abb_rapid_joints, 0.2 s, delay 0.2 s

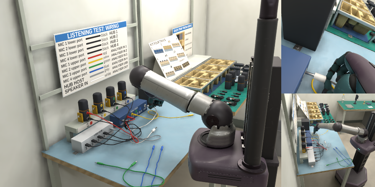R joints 16 71 -58 77 44 28 51, 444 -536 28, 23 -10 -97, -40 -92 0, 0, tips 17 37 106, 19 52 108, 7 45 62, -10 43 56, -22 42 51. Torso joints 626. Base. Camera 62 1009 729, 26 -90 -35, -96 -27 -4
MoveAbsJ [15.9,71.4,-58.0,77.1,43.9,28.1,50.6], vmax, fine, tool0;
g_MoveTo 0.0;
Set_thumb [17.4,36.9,106.3];
Set_index [19.1,51.5,108.4];
Set_middle [6.9,45.3,62.4];
Set_ring [-10.4,43.1,55.9];
Set_little [-22.1,41.8,50.5];
Set_torso [625.6];
Set_base [0.0,0.0,0.0];

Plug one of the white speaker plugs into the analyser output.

MoveAbsJ [18.0,69.4,-54.2,76.9,44.0,24.5,44.4], vmax, fine, tool0;
Set_thumb [18.2,46.9,101.3];
Set_index [21.0,41.5,102.4];
Set_middle [6.9,45.4,62.5];
Set_ring [-10.7,42.6,55.5];
Set_little [-21.6,41.8,50.5];
